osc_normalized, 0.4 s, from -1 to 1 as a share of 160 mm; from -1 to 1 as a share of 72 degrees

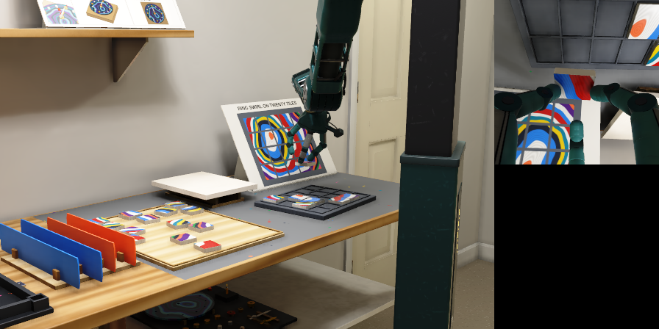R 310 -498 125, 33 -10 -94, 70 69 17, 46, tips 0 -30 153, 24 14 152, -32 19 152. Base. Camera -233 1374 479, 35 -92 -19, -93 -36 0

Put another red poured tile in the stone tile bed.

[0.000, -0.002, -0.232, 0.000, 0.000, 0.000, 0.57, 0.000, 0.000, 0.000, 0.000, 0.000, 0.000, 0.000, 0.000, 0.000, 0.000, 0.000, 0.000]
